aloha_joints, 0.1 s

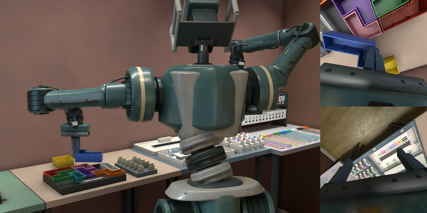R joints -19 132 30 112 -52 80 -143, 385 -288 317, 0 0 -100, 0 100 0, 110. L joints 76 74 -86 101 84 -81 11, 423 408 88, 0 0 -100, 27 96 0, 1. Torso joints 312. Base. Camera -1175 444 516, 96 -24 -15, -24 -97 0
[1.323, 1.300, -1.502, 1.759, 1.470, -1.415, 0.194, 0.01, -0.335, 2.304, 0.523, 1.954, -0.901, 1.395, -2.502, 1.00, 0.312, 0.000, 0.000, 0.000]

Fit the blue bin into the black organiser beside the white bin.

[1.360, 1.263, -1.547, 1.798, 1.465, -1.412, -0.082, 0.00, -0.335, 2.304, 0.523, 1.954, -0.902, 1.394, -2.502, 1.00, 0.312, 0.000, 0.000, 0.000]
